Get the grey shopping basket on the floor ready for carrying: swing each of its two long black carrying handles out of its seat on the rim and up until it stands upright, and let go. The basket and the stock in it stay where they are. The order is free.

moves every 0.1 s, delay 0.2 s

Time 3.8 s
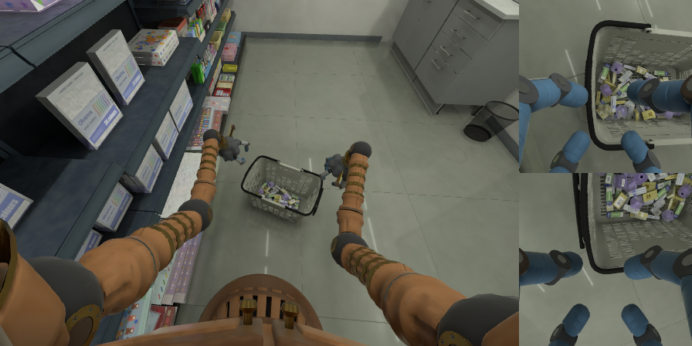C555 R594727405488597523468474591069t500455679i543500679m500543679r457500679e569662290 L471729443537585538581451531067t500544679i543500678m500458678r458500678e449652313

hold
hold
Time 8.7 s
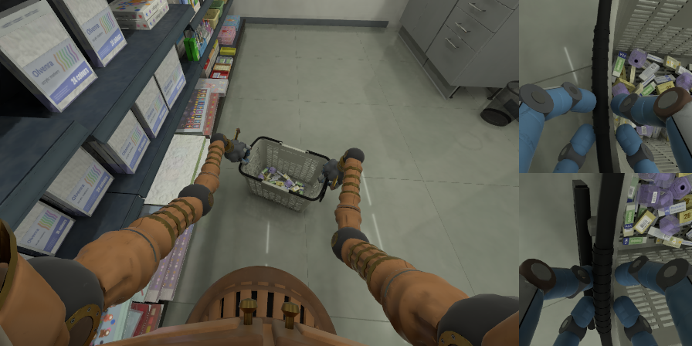C555 R593741408487597522467475591024t500478680i524501681m501522680r477499680e569660293 L476739448537585538581451531023t500519679i523500680m500477680r477502680e450644322

Rt500508496i491498495m498493495r508501495 L500500499t500493496i492500494m500509494r508498494
Rt500510495i487498493m498489493r513501493 Lt500492496i489500494m500511494r511497494
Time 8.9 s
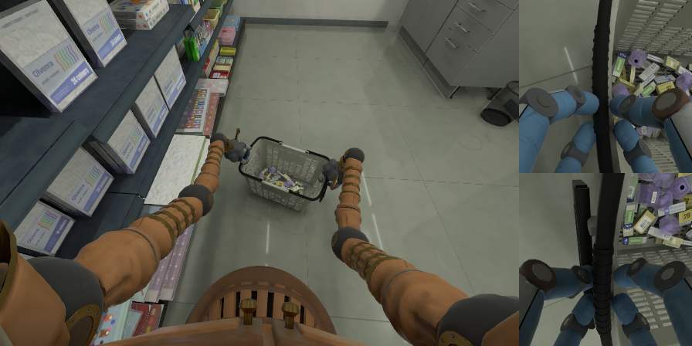C555 R593741408487597523467475591023t500479679i523501679m501522679r478499679e569660293 L476739448537585538581451531020t500517678i522499678m500478678r478503679e450644322

Rt500508496i488498494m497488494 Li490501495
Rt500508496i492497496r506501497
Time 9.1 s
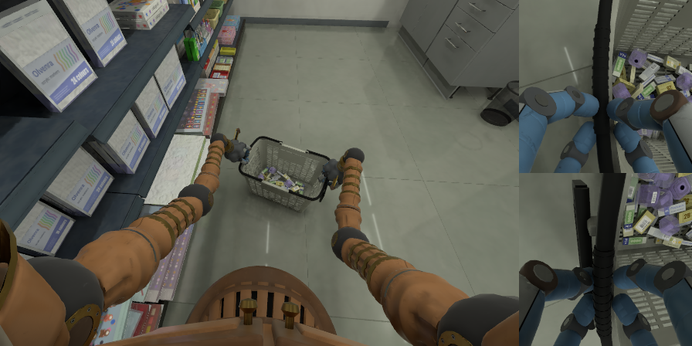C555 R593741408487597522467475591020t500481678i520502677m502520678r483499677e569660293 L476739448537585538581450531014t500514676i520498677m501480677r478503678e450644322

R500498499i490498496m498490495r507501497
R500495499 L499495499
R500489499 L499490498
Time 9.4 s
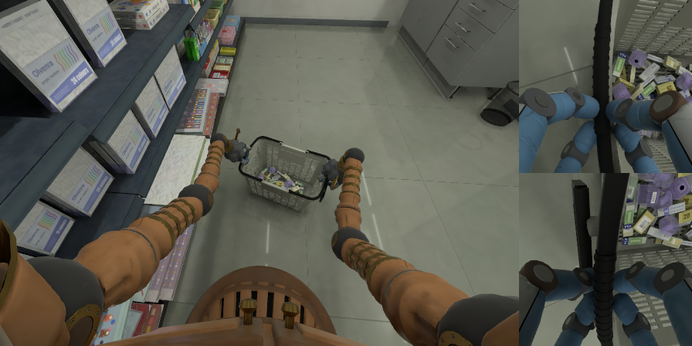C555 R593741408487597523467474591019t500481678i519503677m503519678r483499677e569660293 L476739448537585538581450531014t500514676i520498677m501480677r478503678e450644322

R498480501 L501482498500501501500
R496473501500500499500t500502499i496498498m498498499r503501498 L503476497t500496498i493502497r503499498
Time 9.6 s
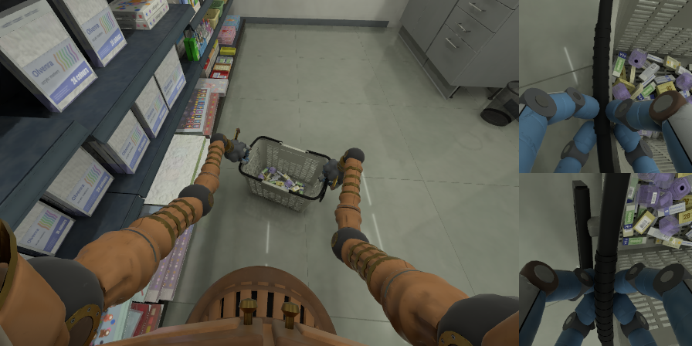C555 R593740407487597522467475591011t500483677i518504677m502514675r484499676e569660293 L476738447537585539581450531014t500514676i519498677m501481677r483502676e450645321

R494468502t500500501i499500500m498499500 L506469496500500500500m499507497
R490464504i499500499m499497499 L510466494
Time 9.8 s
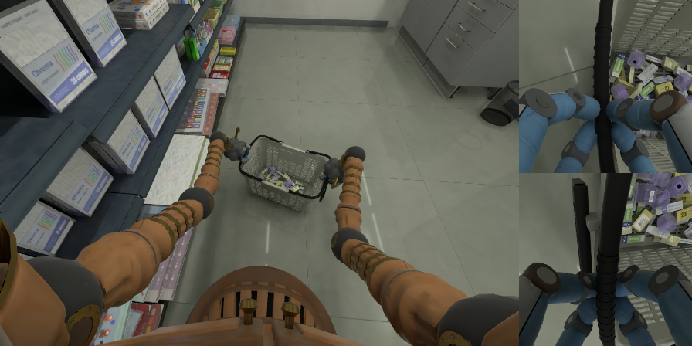C555 R592735408488597523467474591007t500487675i513500675m502513675r487499675e569660292 L477734447537585538582451530014t500514677i519498676m501481676r484501676e451647318

R485463507t500502499i497500498m498495498r503500498 L515465492t500495497i494502497m498506497
R481464509t500499500i500499499m498498499r500501500 L519466491
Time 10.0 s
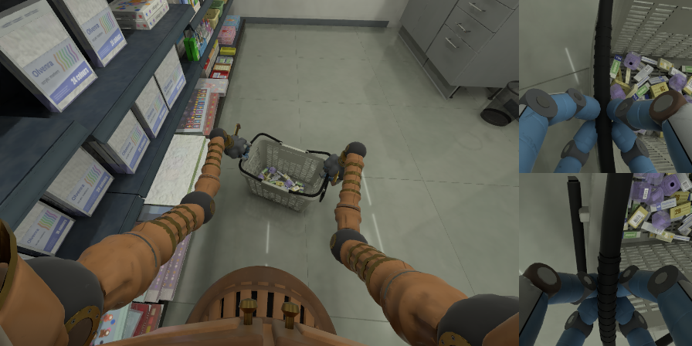C555 R591728408488597523467475591008t500487676i513501675m502515676r487500675e568660293 L478727446536585539582451531014t500515677i519498677m502482676r483502676e452650315

R477466511t500501499i497499498m498496497r502500499 L523469490
R473469513m498495497r503500499 L527473488i495503498m496505498r504500498
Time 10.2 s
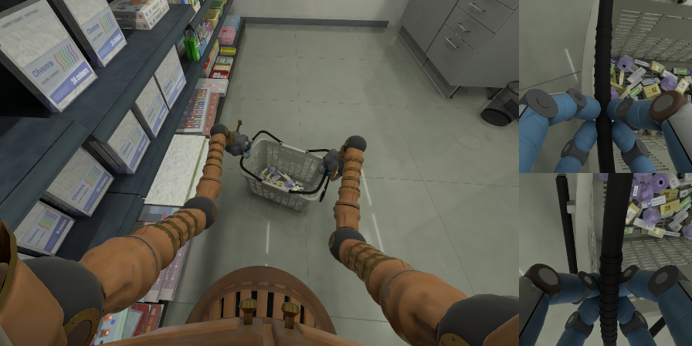C555 R587720410488597523467475591007t500487675i513500675m502514676r487500674e566659294 L482719445536585539582451531013t500515677i519498676m502482676r483502676e454652312

R470473514t500500501i499500500m498498499r501500500 L531477486
R467477515t500495502i505500503m499504502r495500503 L534480485t500496498i496502499m496503499r503500499
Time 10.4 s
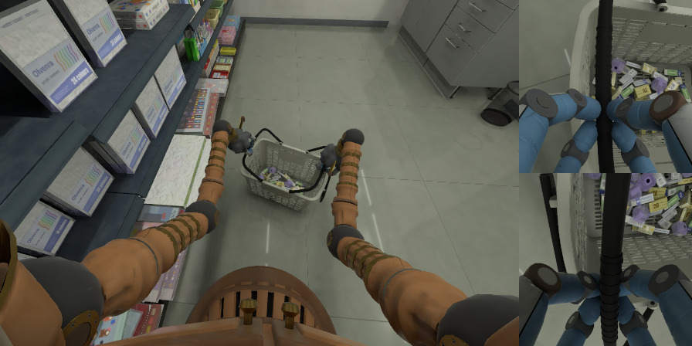C555 R581713413489597523467475591008t500487675i513500675m502514675r488500674e565658297 L487713442536585539582451531013t500515677i518498676m503482676r483502676e456653310

R464482516t500492503i508500504m499507503r491500504 L536485484t500499499i499501499m499501499r501499499
R463486516t500492502i509500503m499508503r490500504 L538490483t500501500i501500500m499500500r499500500
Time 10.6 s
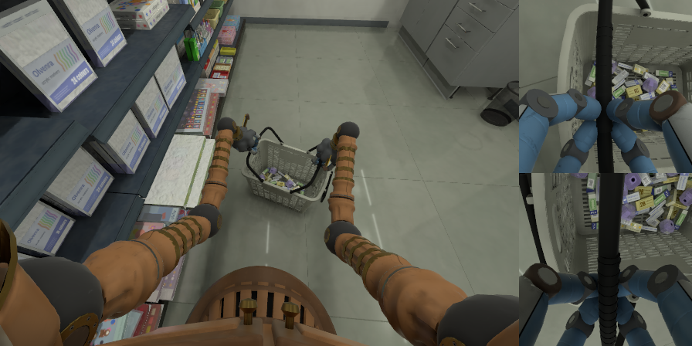C555 R573707417488597523467475591009t500485677i514500675m500514676r487500675e562656300 L495706439536585539582451530013t500515677i518499676m503482676r483502676e458655308

R467491515i506500502m500506502 L535496484t500501500i501500500m499499500r498500500
R473496512t500497501i504500501m500505501r496500501 L529499487
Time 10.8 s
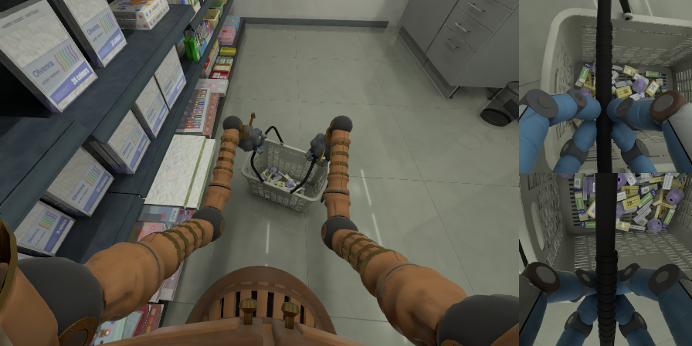C555 R566704420488597522467475591018t500481678i518500678m500518677r482500677e560654303 L501703436536585539582451530014t500515677i519499676m504482676r484502675e461656306

R481498508t500498500i503500500 L519501491t500501500i500501500m499499500r498500501
R488498504i502500500 L512500494m500499500
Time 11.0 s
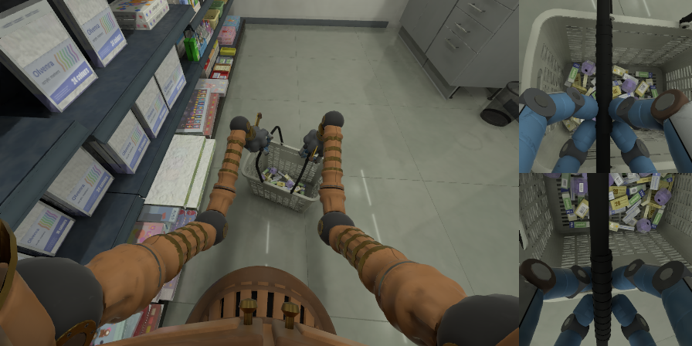C555 R560703423489597522467475591024t500478679i522500679m500522679r478500679e558652305 L508703433536585539582451531016t500517677i521497677m503481676r482502676e463656304

R495498502t500499500r499500500 Lt500501499i500501499m500501500r500499500
L502499499
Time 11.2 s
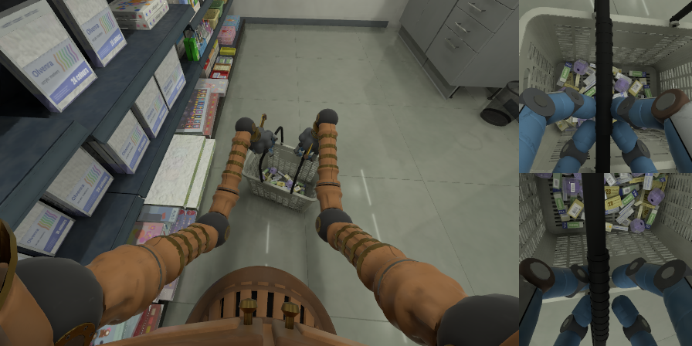C555 R556703424488597522467475591028t500477679i523500679m500524679r476500679e556651306 L512703431536585539582451531017t500518677i521498677m503481676r481502676e464657303

R500499499 Li500501499
hold
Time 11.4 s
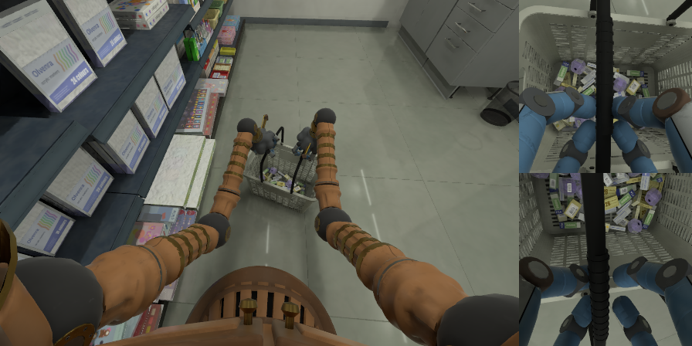C555 R555703425488597522467475591029t500476679i524500679m500524679r476500679e556651306 L513703431536585538582451531017t500518677i522498676m503481676r482501676e464657303

Lr500501500
R503499498 L503499498i500502500
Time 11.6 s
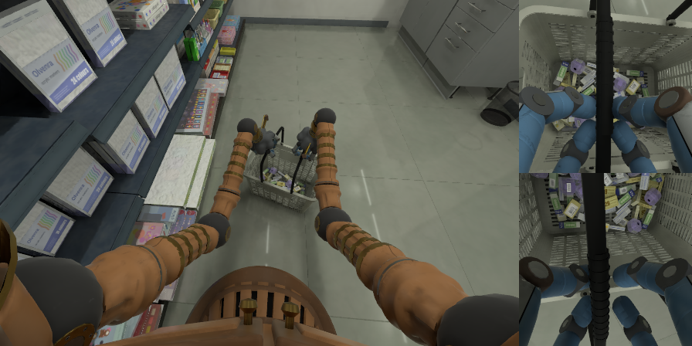C555 R555703424488597522467475591029t500476679i524500679m500524679r476500679e556651306 L513703431536585538582451531017t500518677i522498676m503482676r482501676e464657303

R507499496t500497500i503500500m500503500r497500500 L506499497t500502500i503502500m500497500r497500500
R506498497t500491500i509500500m500508500r492500500 L505498497t500514501i512502501m499489501r489499501
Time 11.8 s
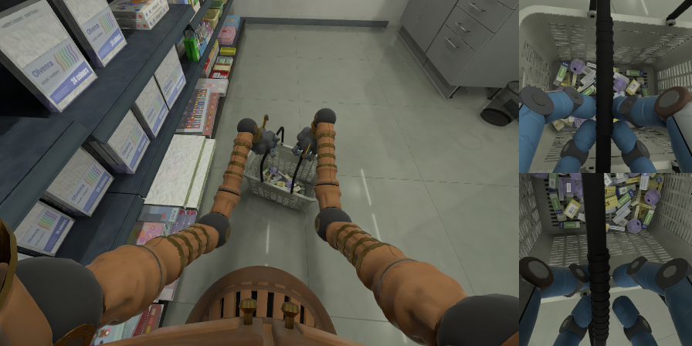C555 R555703424488597522467475591029t500476679i524500679m500524679r476500679e557652306 L513703431537585538582451531017t500518677i522498676m503482676r482501676e464657303

R502497498t500487500i513500500m500513500r487500500 L502497498t500522502i521502502m498483502r483499502
L499497498t500515502i515501503m498485503r485499503
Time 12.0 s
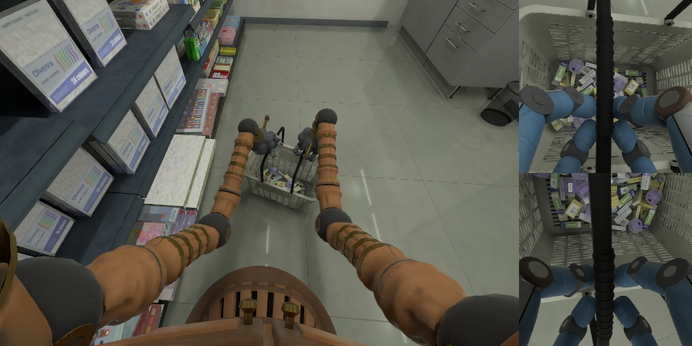C555 R557703424488597523467475591032t500474679i525500678m500526679r474500679e557652305 L514703430537585538582451531020t500520677i523499676m503480676r480502676e464657303

R499497499 L498497498t500506501i506500502m499490502
R500494498 L498495498i499499501m499495501r496499501
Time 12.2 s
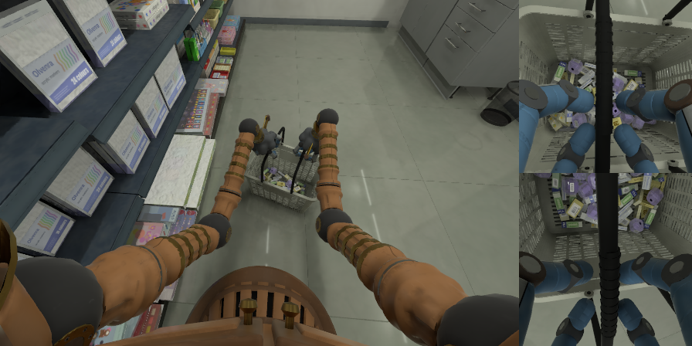C555 R557702423488597523467475591052t500464679i535500678m500535679r465500679e557652305 L514702430537585538582451531051t500538678i539500678m501467678r467501678e464657302

R501489497 L496491496
R504478494 L490480492i499500500r499500500
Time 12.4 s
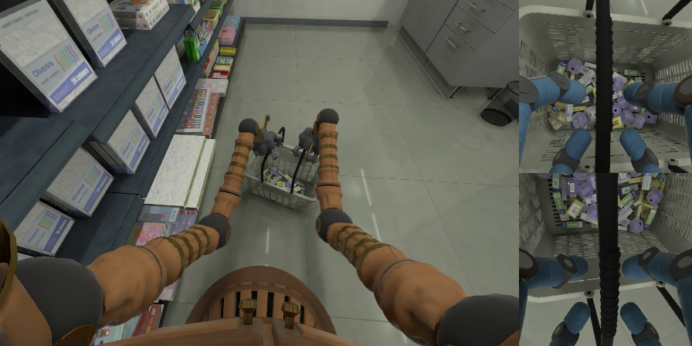C555 R557701423488597523467475591055t500462679i537500679m500537679r463500679e557652305 L514701430537585539582451531055t500538679i539500679m501463679r464500679e464657302

R507466490 L484469488r499500500
R511456487e500497503 L477461485
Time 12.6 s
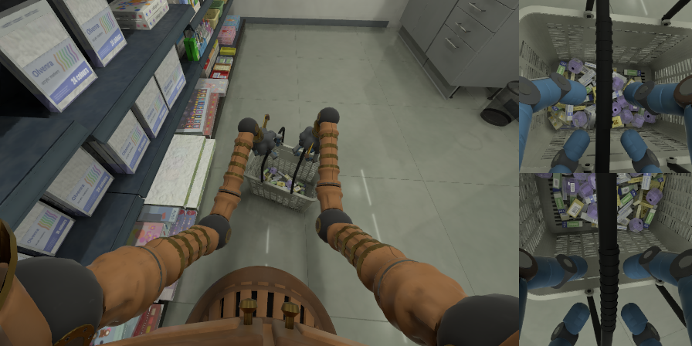C555 R558697422488597523467475591056t500462679i537500679m500538679r462500679e557652305 L512698428537585539582451531056t500538679i538500679m500462679r463500679e463658301

R515452485e501496505 L473458485
R516454485 L472460488
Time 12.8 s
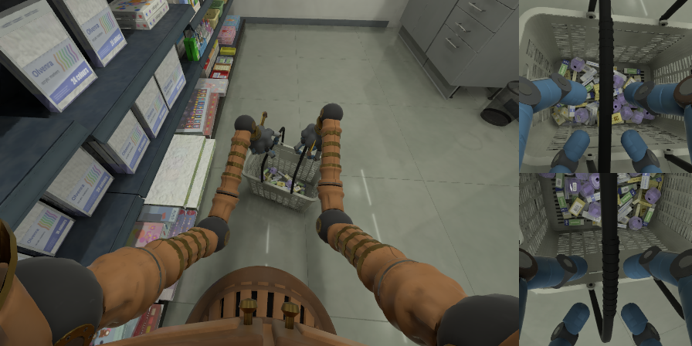C555 R561687419488597523467474591056t500462679i537500679m500538679r462500679e557652305 L507689425537584539582451530056t500538679i538500679m500462679r463500679e462659299

R516461485 L473466490
R512472489 L480476493
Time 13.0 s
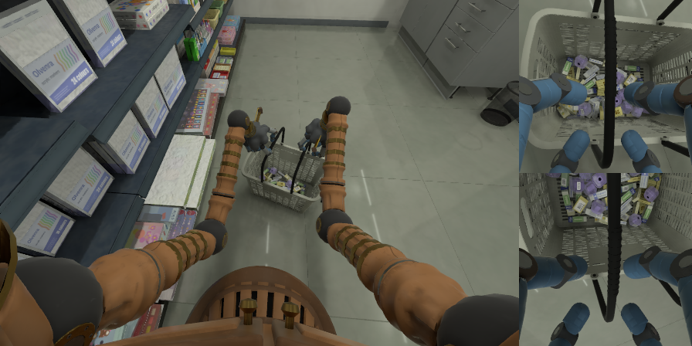C555 R564677416488596523467474591056t500462679i537500679m500538679r462500679e558652306 L501680422537584539581451530056t500538679i538500679m500462679r462500679e460660299

R508482493 L487485496
R504491497 L493493498
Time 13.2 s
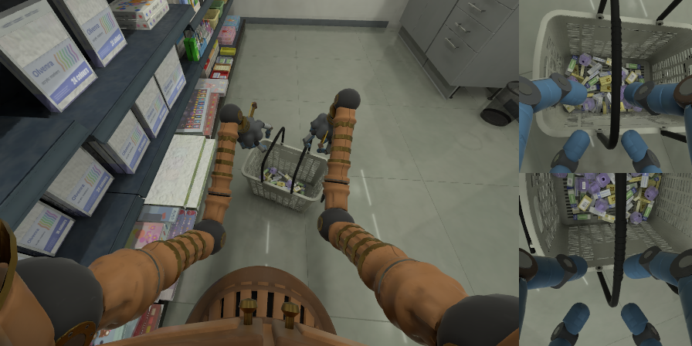C555 R567672414488597523467474591056t500462679i537500679m500538679r462500679e559651306 L497675421537584539581451530056t500538679i538500679m500462679r462500679e459660299

hold
hold
